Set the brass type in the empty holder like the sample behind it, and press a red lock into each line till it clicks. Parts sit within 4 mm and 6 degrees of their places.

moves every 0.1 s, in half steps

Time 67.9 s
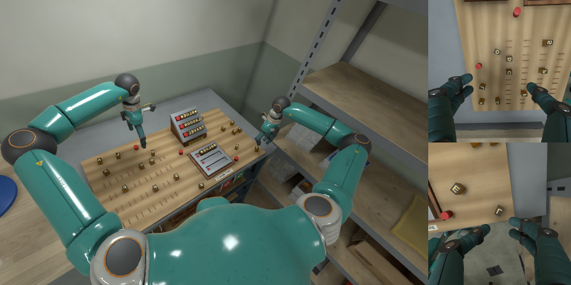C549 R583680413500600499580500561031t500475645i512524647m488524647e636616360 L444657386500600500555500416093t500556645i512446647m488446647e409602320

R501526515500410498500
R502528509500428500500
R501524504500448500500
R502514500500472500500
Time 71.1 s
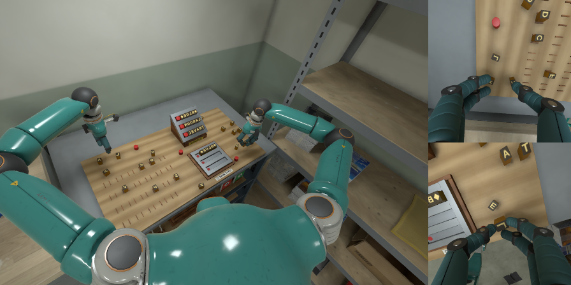C549 R558680409496600505595502530010t500486645i512519647m488509645e626618367 L410670379500600500565500424035t500529645i512477646m488477646e398608306

R436500483500594510500 L453526491500494500500t500498500i500499500m500499500
R436500483500594510500 L455532492500494500500i500501500m500501500
R436500483500592510500 L459536491502494500500t500497499i500503499m500503499
R436500483499592512500e463502518 L467544492502494500500t500499500i500500501m500500501
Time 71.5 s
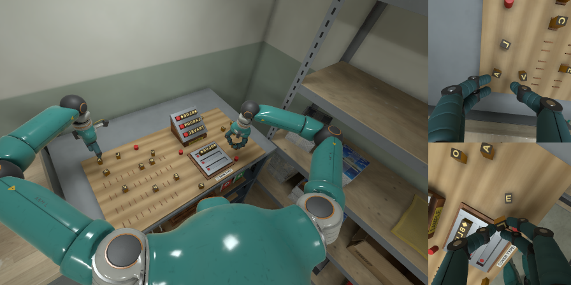C549 R544680405494599508592509462010t500486645i512519647m488508644e619620371 L400677377500600500568500427031t500526645i512478646m488478646e396610303

R436500483497594514500e461502518 L477546495500494500500t500496500i500502500m500502500e498510500
R436504483496594516500e459508517 L486540497t500500501i500498501m500498501
R438506484497590514500 L494528499500498500500i500498500m500498500
R452508487497572512500 L498516500
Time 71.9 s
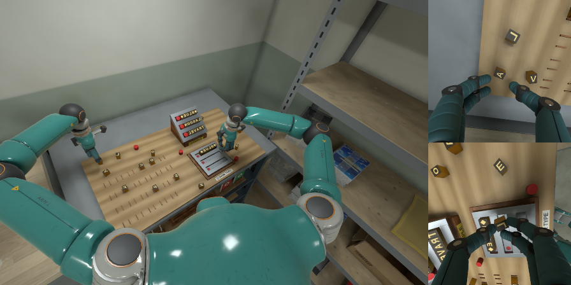C549 R530681401491599512546515413010t500486645i512519647m488508644e610621375 L397685376501600500570499429031t500525645i512477647m488477647e396613303

R467510491498552510500 L500504500
R483514494499528506500
R494514499
R502508502500502500500i500489496
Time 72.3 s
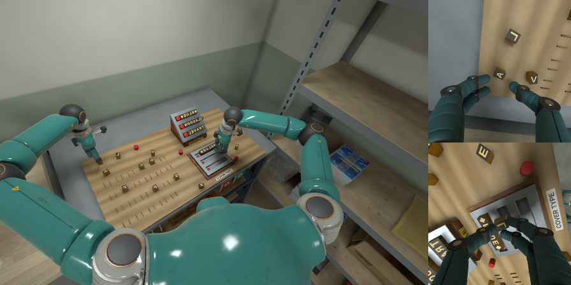C549 R527684400490599513529515406010t500486645i512519647m488508644e607624376 L398685376500600500570500429032t500525645i512476647m488476647e396613303

R502502500
hold
R500500500
R502502500 L500504500t500496500i500504500m500504500
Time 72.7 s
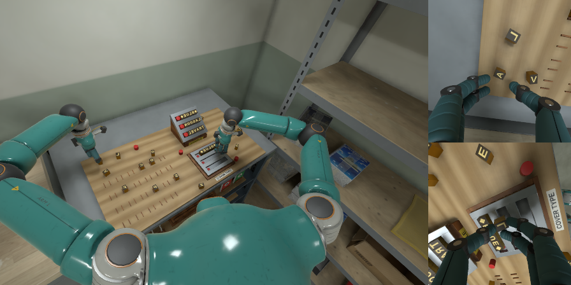C549 R527684400490599513529515405010t500486645i512519647m488508644e607624376 L398685376500600500570500429032t500525645i512476647m488476647e396613303

R508508502500498500500 L503518503t500491500i500508500m500508500
R514516501500496500500 L505534505500504500500t500496499i500503499m500503499
R512520501 L503534505t500498500i500503500m500503500
R504516501 L502526502t500495500i500505500m500505500
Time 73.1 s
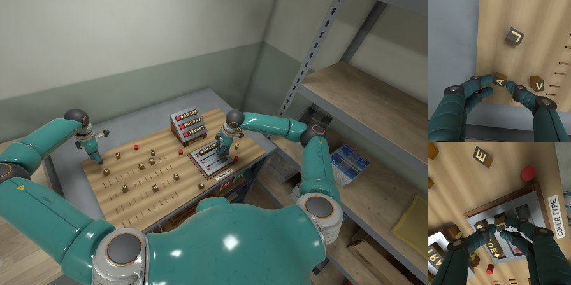C549 R530688401490599512531515406010t500486645i512519647m488508644e609625375 L398691377500600500569500427022t500520645i512481646m488481646e396616305

R500512498 L500514500t500496500i500504500m500504500
R503510497498500498500 Lt500495500i500505500m500505500
R504508501495500495500 Lt500499499i500502499m500500499
R503508507490500491500 Lt500495498i500504498m500502499
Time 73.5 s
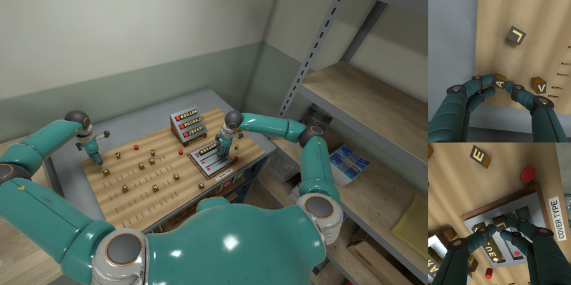C549 R530689401492599510531512406010t500486645i512518647m488508644e608626375 L398693377500600500569500427016t500517646i512483647m488485646e396616305

R502508509486500489500 Lt500492496i500507497m500504498
R501506506486500489500t500505498i500492497 Lt500492497
R501504504490500491500t500502499i500497499 Lm500504499
R502504502493500494500t500499500i500501500m500501500 L500498500i500508498
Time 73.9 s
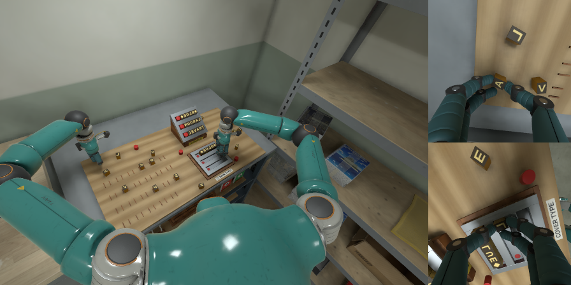C549 R530690402499600501531501405011t500485645i512519647m488508644e602627377 L398693377500600500569500427012t500515644i512483646m488489645e396617305

Rt500498500i500503500m500502500 L500488500
R500500500t500497500i500504500m500504500 L502474500
R498490500t500496500i500505500m500505500 L510460502i500510497
R498478498t500496500i500503500m500508501 L524452503
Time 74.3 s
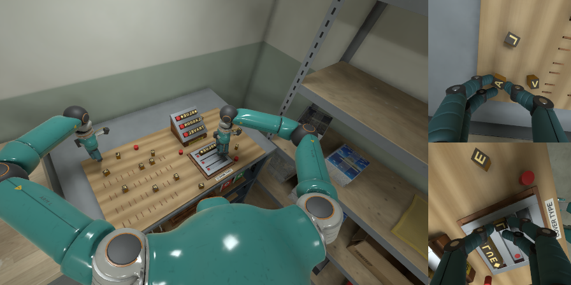C549 R530689402500600500531500405019t500481645i512523647m488512644e601626377 L400686377500600500569500427012t500515644i512482647m488490644e396614304

R498466500t500493500i500503500m500511502 L557454509500498500500
R503460505i500501500m500510502 L589462516498496500500
R520472527 L606478520497494497500
R537486554m500504500 L612492521497492497500e527494545
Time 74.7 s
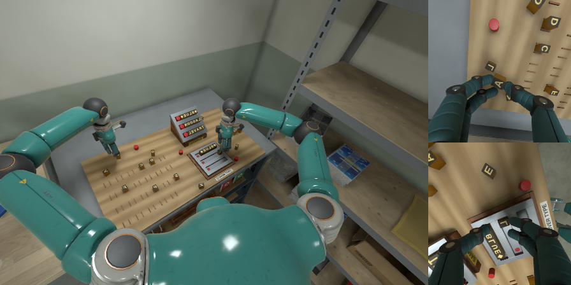C549 R533683406500600500531500405031t500475645i512524647m488522646e602623377 L419680381501600499571498430012t500515644i512482647m488490644e399612309

R548494570m500502500 L614500520497494497500e532496550
R554498580 L614500520497494497500
R555500582500498500500 L612500519497492497500
R556500580 L612498519497492497500
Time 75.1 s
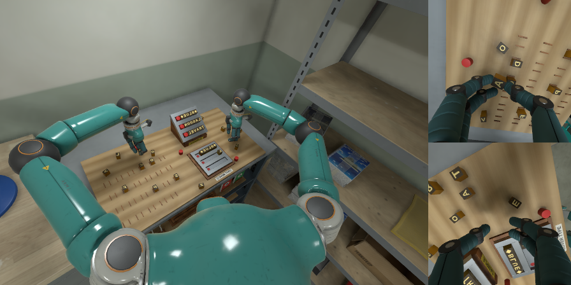C549 R544682424500600499532499405032t500475645i512524647m488523646e603623377 L444680385503600496575495434012t500515644i512482647m488490644e407612321

R556500580502498500500 L612500519497494497500
R556500580502496500500m500501500 L612500519497494495500
R554506580 L612500519497492495500e562500553
R551512573500498498500 L611500519497492497500
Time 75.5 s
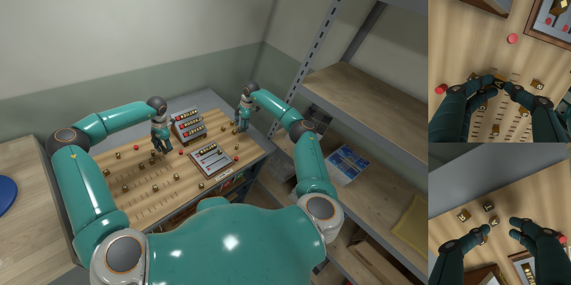C549 R556683442499600499534500406032t500475645i512524647m488524646e598623378 L470679389505600494578492439012t500515644i512482647m488490644e419613333

R536516549 L611500519497494497500
R517516524502498498500 L611500517497494497500
R506510512 L612498519497492497500
L612498519497492497500
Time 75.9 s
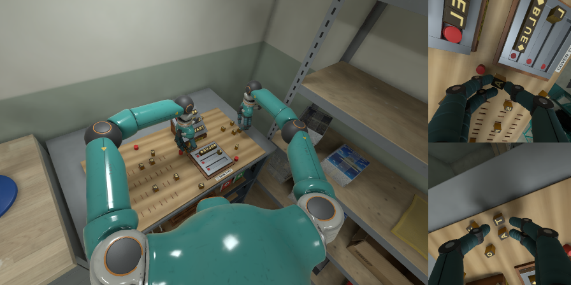C549 R559686447500600500535500406032t500475645i512524647m488524646e591624379 L494680394507599491582489443012t500515644i512482647m488490644e437614344

L612500519497494497500
L611500519498494498500
L607502518498494500500t500495499i500511496
L599504516496494499500
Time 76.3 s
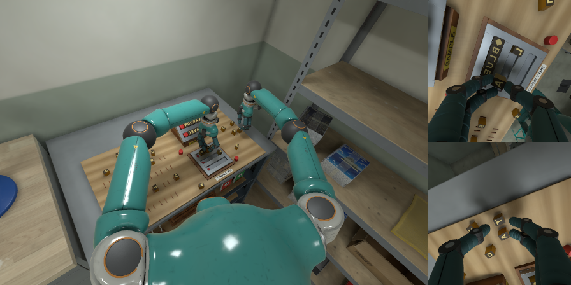C549 R559686447500600500535500406032t500475645i512524647m488524646e591624379 L519680398509599488584486447012t500515645i512483647m488490644e460617350

L572508510498494498500
L539512507500496498500
L515514506
L506514501t500493498m500501500
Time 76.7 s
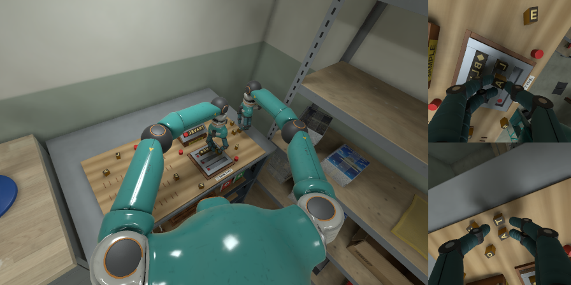C549 R559686447500600500535500406032t500475645i512524647m488524646e591624379 L527683399510599488585485450012t500516645i512483647m488490644e472619350

L500510500500498500500
hold
hold
hold
R496508499500498500500 L500508502500502500500
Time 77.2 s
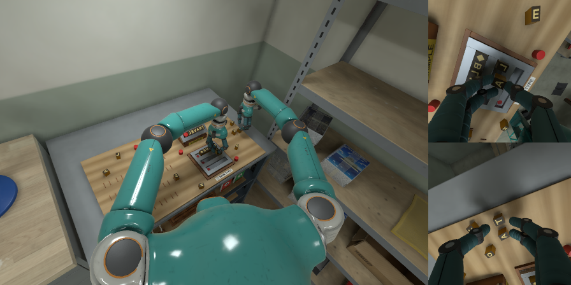C549 R559686447500600500535500406032t500475645i512524647m488524646e591624379 L527684399510599488585485450011t500515646i512483647m488491644e472620350

R492516500500494500500t500504500i500495499m500497500 L502518502
R494522501t500511500i500489499m500489500 L502522500500502500500
R498524500t500503500i500496499m500498500 L500518502
R500526500t500501500i500498500m500498500 L497512503
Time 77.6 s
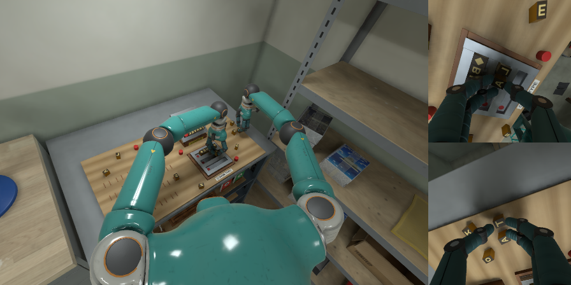C549 R558691447500600500538500407020t500481645i512518646m488518646e590627379 L527688399510599487585485449011t500515646i512483647m488491644e473622350

R500524500t500504500i500496500m500495500 L497510503
R500514500t500504500i500496500m500496500 L502508502505500503500
Rt500505500i500496500m500495500 L506510501510500509500
Rt500501499i500499499m500500499 L508510502514500511500
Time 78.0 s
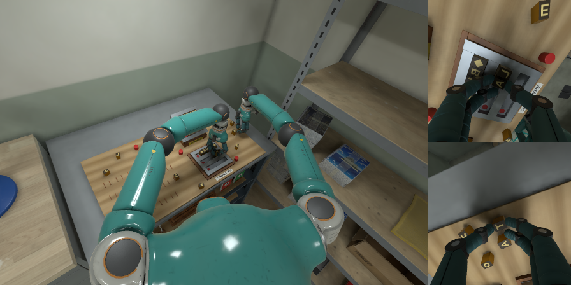C549 R558693447500600500538500407016t500483646i512517647m488515646e589628379 L528689400506600493585491448012t500516646i512484646m488491644e473622350

Rt500504498i500496498m500498499 L508510500514500511500t500494498i500507498
Rt500508497i500494498m500496499 L506506499510500509500t500498499i500502499
Rt500508497i500493498m500496499 L502504500507500506500t500501500i500499500m500499500
L500502500t500503500i500498500m500498500
